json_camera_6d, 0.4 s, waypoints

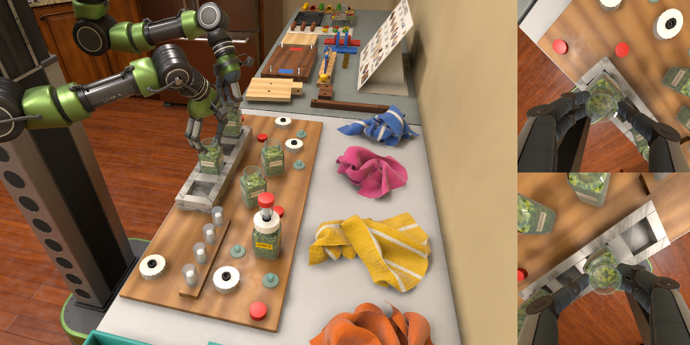R -128 -79 934, 3 79 61, -68 46 -57, 36, tips 0 -27 145, 12 27 146, -12 26 146. L -83 -201 1057, 2 77 63, 50 54 -67, 36, tips 0 26 145, 12 -27 146, -12 -28 146. Base. Camera 650, -3 -78 -63
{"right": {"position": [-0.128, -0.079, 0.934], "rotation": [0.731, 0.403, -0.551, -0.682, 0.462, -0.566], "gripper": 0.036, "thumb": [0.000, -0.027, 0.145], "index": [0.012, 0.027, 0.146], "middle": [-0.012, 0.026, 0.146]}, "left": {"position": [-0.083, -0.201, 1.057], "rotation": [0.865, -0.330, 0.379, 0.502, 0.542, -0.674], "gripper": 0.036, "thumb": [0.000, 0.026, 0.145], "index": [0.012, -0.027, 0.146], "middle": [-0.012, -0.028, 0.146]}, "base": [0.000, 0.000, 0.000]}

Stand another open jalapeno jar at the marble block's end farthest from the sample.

{"right": {"position": [-0.129, -0.070, 0.942], "rotation": [0.725, 0.406, -0.557, -0.688, 0.467, -0.555], "gripper": 0.021, "thumb": [0.000, -0.012, 0.140], "index": [0.012, 0.015, 0.143], "middle": [-0.012, 0.014, 0.143]}, "left": {"position": [-0.084, -0.201, 1.056], "rotation": [0.865, -0.330, 0.379, 0.502, 0.542, -0.674], "gripper": 0.021, "thumb": [0.000, 0.012, 0.141], "index": [0.012, -0.016, 0.143], "middle": [-0.012, -0.015, 0.143]}, "base": [0.000, 0.000, 0.000]}
